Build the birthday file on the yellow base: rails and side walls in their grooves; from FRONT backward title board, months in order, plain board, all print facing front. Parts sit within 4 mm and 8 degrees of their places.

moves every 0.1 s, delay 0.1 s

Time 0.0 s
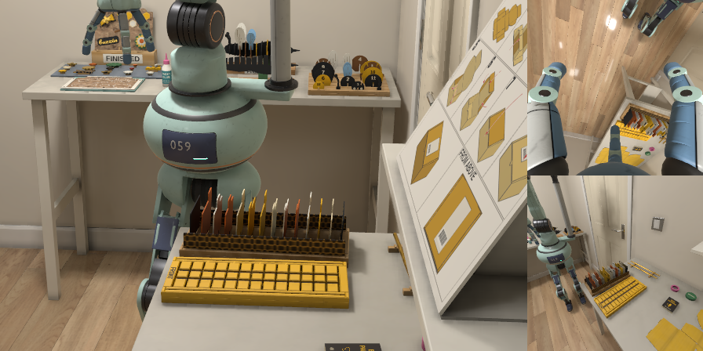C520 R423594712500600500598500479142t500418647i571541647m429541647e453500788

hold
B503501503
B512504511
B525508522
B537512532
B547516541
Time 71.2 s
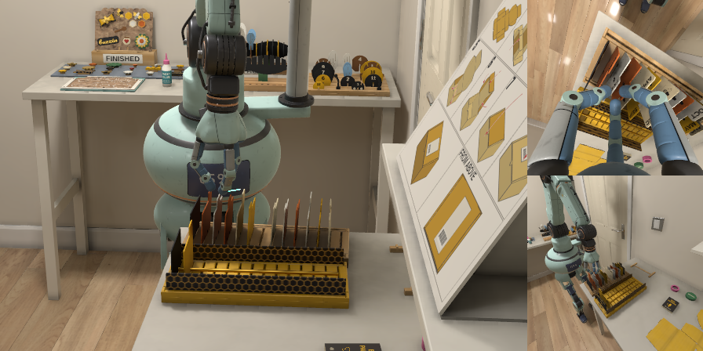C520 R481643633496600499600504491014t500485646i513508646m487508646e477513689

hold
R500505500501501501500
R501509500
R501510500500500501500
R500510500
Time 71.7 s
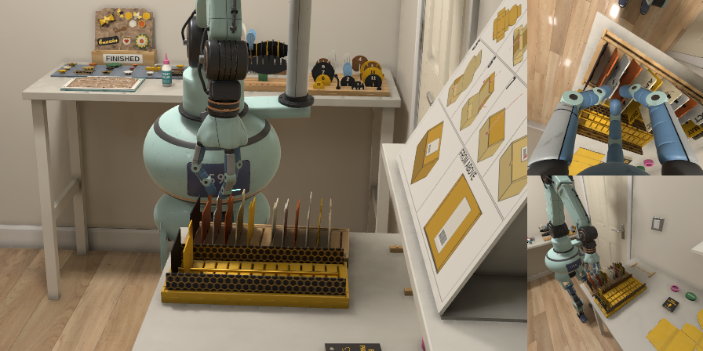C520 R482646633495600500599505491014t500485646i513508646m487508646e478514687

R499509500
R499508500
hold
hold
hold
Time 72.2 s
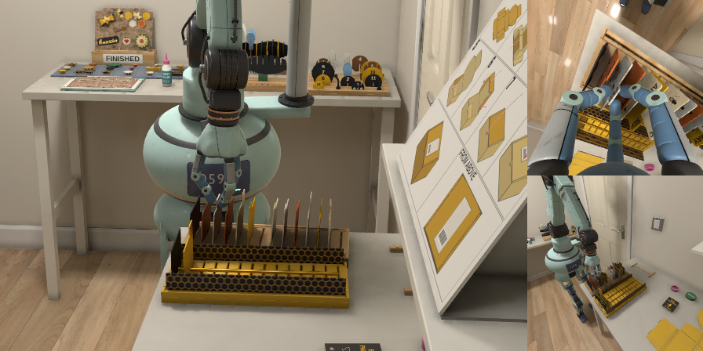C520 R481649633494600500599506491014t500485646i513508646m487508646e478516685

Rt500505500i496497500m504497500
hold
Rt500505500
Rt500505500i496497500m504498500
Rt500499500i496497500m504497500
Rt500499500i500500499m505497500
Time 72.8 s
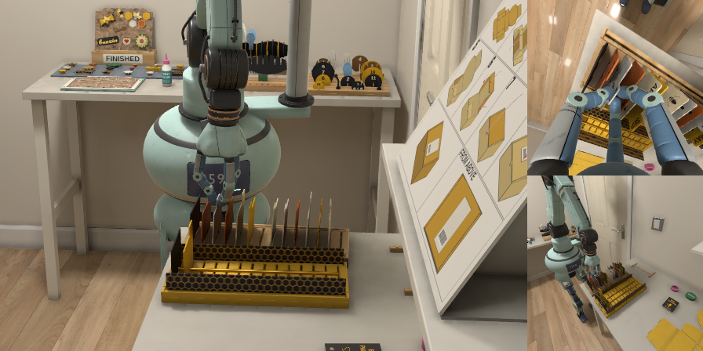C520 R481649634494600500599506491005t500490647i509506647m491506647e478516685

Ri501500499m505496499
Rt500508496i492495495m507496495
Rt500515493i484491491m513492490
Rt500519490i479488486m518489485
R501496500t500517491
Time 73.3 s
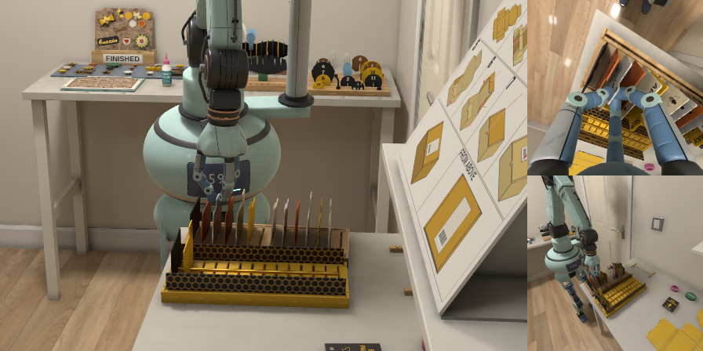C520 R481649634494600500599506491000t500490646i506504645m494504646e478516685

R501488500
R500478494
R499470485
R497474471500499499500
R494486458500498498500
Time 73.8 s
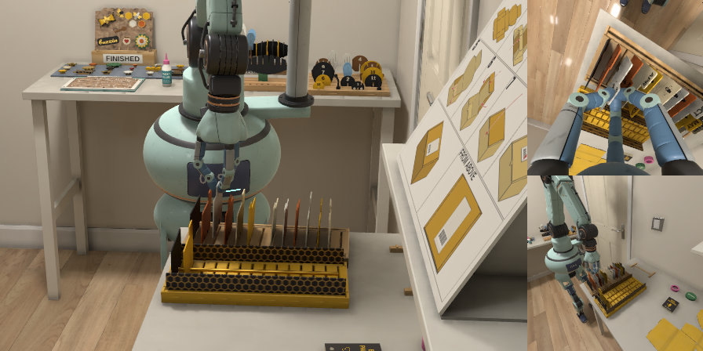C520 R481640630494600500599506491000t500492646i505504645m495504646e478513689

R493496450500498498500
R492500448500498498500
R492501448500499498500
R492500450499499498500
R493501459499498498500
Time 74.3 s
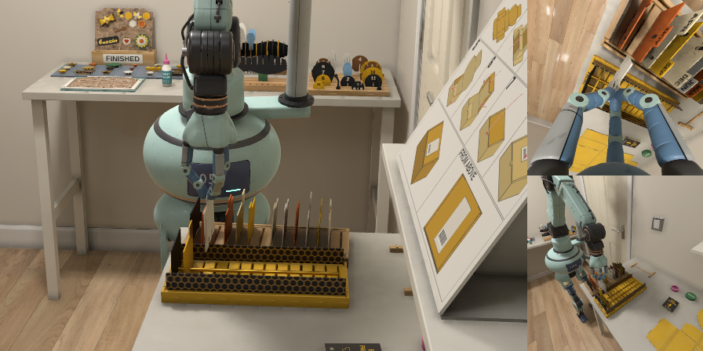C520 R478637602498600501600502494000t500491646i505504645m495504646e475526672

R495503471
R498503484
R500502494
hold
hold
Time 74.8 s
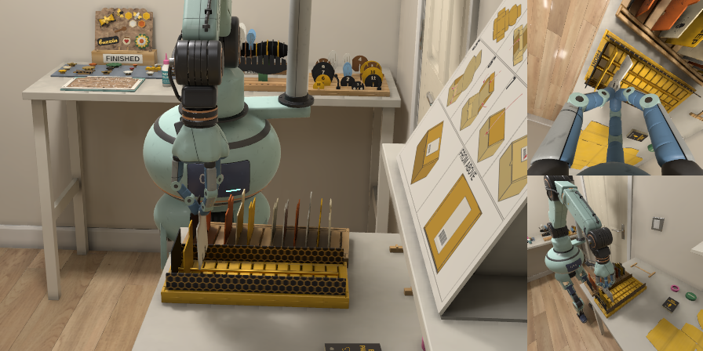C520 R477638591500600500600500496000t500491646i505504645m495504646e474532667

hold
R500504500499500502500
R500510500498499504500
R501516501499499504500
R501519500
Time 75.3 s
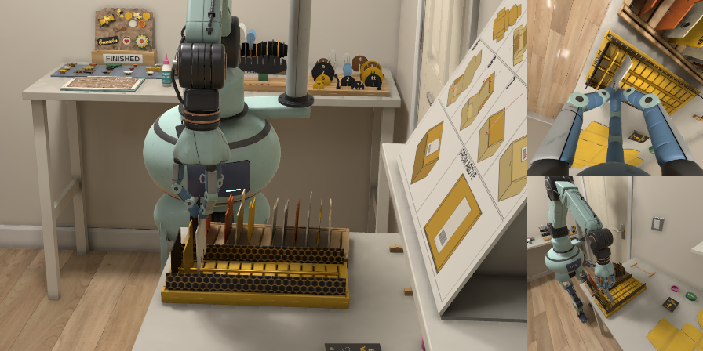C520 R476640591497600499600503496000t500491646i505504645m495504646e475532667

R500517500
R499512500
R500508500
R500507500
R500505500
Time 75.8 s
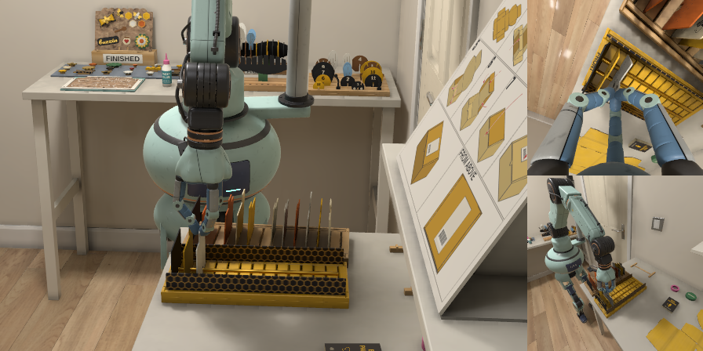C520 R477648591495600498600505497000t500491646i505504645m495504646e476535664

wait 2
Rt500508495i491494494m509494494
Rt500499500i499500500m501500500
Rt500498500i502501500m498501500
Rt500496500i504502500m497502500
Rt500496500i504502500m496502500
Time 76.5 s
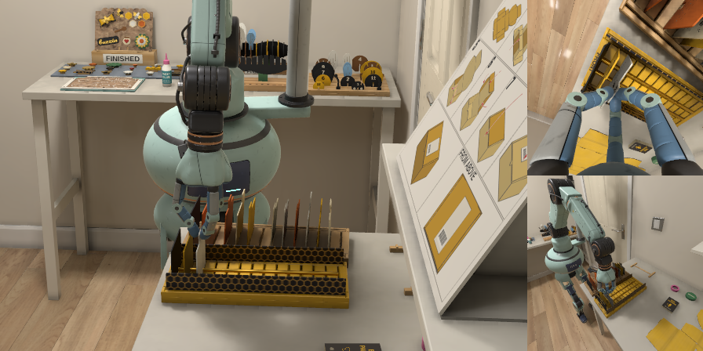C520 R477649591495600498600505497003t500489647i507505646m493505646e476536664

Rt500496500i505502501m496502501
Rt500498500m496502501
Ri503501501
R500495500
R501487500m499500500
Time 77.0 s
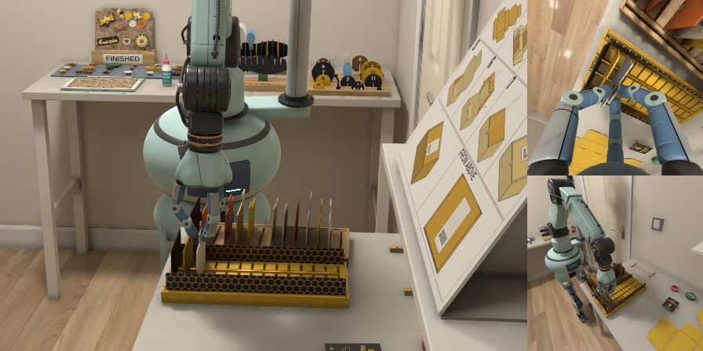C520 R477649591495600499600505497013t500485647i512507646m488507647e476536663

R508484505
R520487513
R530492521500501500500
R537496525500502500500
R540499527501502500500
